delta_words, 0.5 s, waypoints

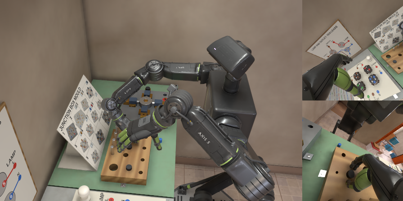R -71 1108 1045, 0 100 0, 91 0 -42, 40, tips 15 19 124, 24 74 126, 6 74 125, -10 40 66, -21 39 60. L -13 702 633, 0 100 0, 100 0 -10, 96, tips 15 12 123, 21 -106 124, 4 -106 125, -13 -107 122, -28 -104 102. Base. Camera 1173, 2 63 77, 100 -3 0

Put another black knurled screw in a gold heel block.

R right 0 tipaway 0 close 32t500511500i500487500m500489500r500500500l501500499 L right 0 tipaway 0 B500500500
